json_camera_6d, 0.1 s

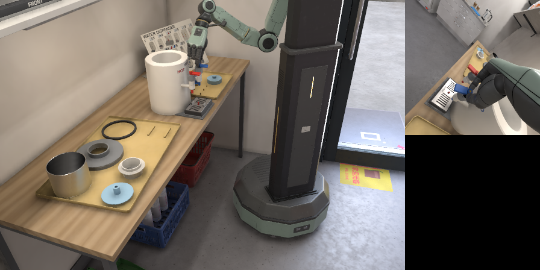R -20 -350 1705, -8 82 57, -32 52 -79, 2, tips 19 41 148, 21 71 150, 8 53 76, -14 51 68. Base. Camera 1683, -4 -83 -55
{"arm": {"position": [-0.020, -0.350, 1.705], "rotation": [0.944, 0.249, -0.217, -0.319, 0.519, -0.793], "gripper": 0.002, "thumb": [0.019, 0.041, 0.148], "index": [0.021, 0.071, 0.150], "middle": [0.008, 0.053, 0.076], "ring": [-0.014, 0.051, 0.068]}, "base": [0.000, 0.000, 0.000]}

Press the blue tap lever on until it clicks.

{"arm": {"position": [-0.020, -0.350, 1.705], "rotation": [0.944, 0.249, -0.217, -0.319, 0.519, -0.793], "gripper": 0.000, "thumb": [0.022, 0.058, 0.142], "index": [0.024, 0.052, 0.143], "middle": [0.008, 0.053, 0.076], "ring": [-0.014, 0.051, 0.067]}, "base": [0.000, 0.000, 0.000]}
